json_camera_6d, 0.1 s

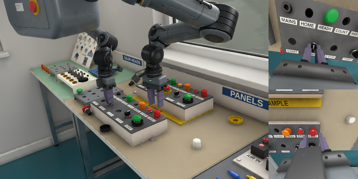R 92 55 1103, 10 92 38, 68 21 -70, 38. L -120 50 1273, 10 92 37, 54 26 -80, 18. Base. Camera 601, -10 -92 -37
{"right": {"position": [0.092, 0.055, 1.103], "rotation": [0.724, -0.327, 0.607, 0.682, 0.210, -0.700], "gripper": 0.038}, "left": {"position": [-0.120, 0.050, 1.273], "rotation": [0.839, -0.278, 0.469, 0.535, 0.261, -0.803], "gripper": 0.018}, "base": [0.000, 0.000, 0.000]}

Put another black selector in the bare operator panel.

{"right": {"position": [0.092, 0.055, 1.104], "rotation": [0.724, -0.326, 0.608, 0.682, 0.211, -0.700], "gripper": 0.038}, "left": {"position": [-0.120, 0.050, 1.273], "rotation": [0.837, -0.279, 0.471, 0.539, 0.260, -0.801], "gripper": 0.023}, "base": [0.000, 0.000, 0.000]}
